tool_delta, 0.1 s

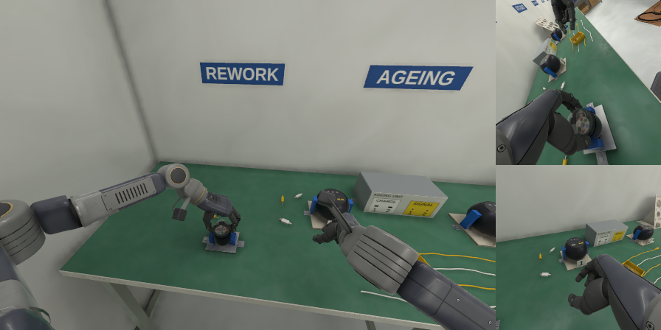R 192 431 325, -35 85 40, 75 0 66, 15, tips 15 26 124, 15 68 125, 6 43 74, -10 40 66, -21 39 60. L -84 519 413, 0 100 1, -99 0 -10, 51, tips 15 -13 124, 24 -79 126, 6 -79 126, -10 -43 56, -22 -41 51. Base. Camera 1375, 0 56 83, 100 0 0

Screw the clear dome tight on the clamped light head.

R500500500500500500499t501499500i501500500m500500500l500500500 L501501503500501550485t503464491i497519496m500519495r500501500l500500500 B500500500
